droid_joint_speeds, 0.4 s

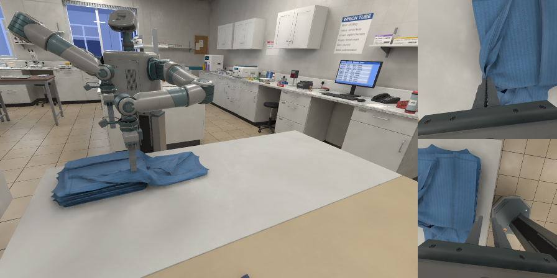R joints 115 1 -114 121 -78 59 -14, 397 66 202, 0 0 -100, -82 -58 0, 28. L joints 79 47 -86 95 -98 86 -6, 636 306 121, 0 -1 -100, -80 -60 1, 3. Torso joints 747. Base. Camera 1290 721 555, -91 -15 -38, -18 98 4

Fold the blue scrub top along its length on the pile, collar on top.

[0.00, 0.00, 0.00, 0.00, 0.00, 0.00, 0.00, 0.78, -0.06, -0.04, -0.01, -0.16, -0.04, -0.09, -0.11, 0.97, 0.001, 0.000, 0.000, 0.000]
